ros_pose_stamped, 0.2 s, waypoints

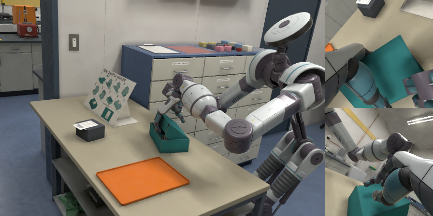R 621 -98 157, 4 78 -63, 3 63 78, 20, tips 22 38 153, 30 78 154, 6 78 154. L 674 0 111, -34 -4 -94, -93 -14 34, 119, tips 21 14 152, 33 -125 155, 9 -130 154. Base. Camera 1008 1533 759, -17 -93 -33, -99 15 9
right_pose: {position: {x: 0.6209, y: -0.0978, z: 0.1574}, orientation: {x: 0.022, y: 0.902, z: 0.432, w: 0.012}}
right_gripper: {position: 0.0201}
right_thumb: {thumb_x: 0.0216, thumb_y: 0.0377, thumb_z: 0.1531}
right_index: {index_x: 0.0297, index_y: 0.0781, index_z: 0.1543}
right_middle: {middle_x: 0.0057, middle_y: 0.0783, middle_z: 0.1544}
left_pose: {position: {x: 0.6740, y: 0.0001, z: 0.1105}, orientation: {x: 0.745, y: -0.644, z: -0.116, w: 0.128}}
left_gripper: {position: 0.1190}
left_thumb: {thumb_x: 0.0212, thumb_y: 0.0138, thumb_z: 0.1515}
left_index: {index_x: 0.0329, index_y: -0.1249, index_z: 0.1547}
left_middle: {middle_x: 0.0091, middle_y: -0.1304, middle_z: 0.1543}
base: {forward: 0.0000, left: 0.0000, turn_left: 0.000}

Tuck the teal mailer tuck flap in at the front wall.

right_pose: {position: {x: 0.6918, y: -0.0688, z: 0.1848}, orientation: {x: 0.018, y: 0.907, z: 0.421, w: 0.007}}
right_thumb: {thumb_x: 0.0217, thumb_y: 0.0376, thumb_z: 0.1531}
right_index: {index_x: 0.0297, index_y: 0.0782, index_z: 0.1543}
right_middle: {middle_x: 0.0056, middle_y: 0.0783, middle_z: 0.1544}
left_pose: {position: {x: 0.6743, y: 0.0004, z: 0.1102}, orientation: {x: 0.745, y: -0.646, z: -0.110, w: 0.124}}
left_gripper: {position: 0.1170}
left_thumb: {thumb_x: 0.0211, thumb_y: 0.0139, thumb_z: 0.1515}
left_index: {index_x: 0.0329, index_y: -0.1155, index_z: 0.1572}
left_middle: {middle_x: 0.0095, middle_y: -0.1308, middle_z: 0.1551}
base: {forward: 0.0000, left: -0.0001, turn_left: 0.001}
